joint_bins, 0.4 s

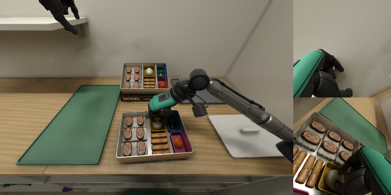R joints 59 46 -50 122 86 -76 -22, 394 -47 50, 0 1 -100, 8 100 1, 6, tips 15 30 124, 16 59 125, 7 43 69, -10 41 62, -22 40 56. L joints 132 68 -87 124 57 -71 60, 534 218 365, 59 1 -81, -81 0 -59, 26, tips 15 -19 125, 15 -75 125, 7 -43 74, -10 -41 66, -21 -39 60. Torso joints 223. Base. Head 0 34. Camera 154 0 399, 74 -1 -67, -1 -100 0

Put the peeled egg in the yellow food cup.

131 122 127 117 142 118 100 6 128 128 128 128 127 128 128 128 128 128 128 128 128 128 128 128 128 128 128 128 128 128 69 128 128 128 128 128 128 128 128 128 128 128 128 128 128 128 128 128 128 128 128 128
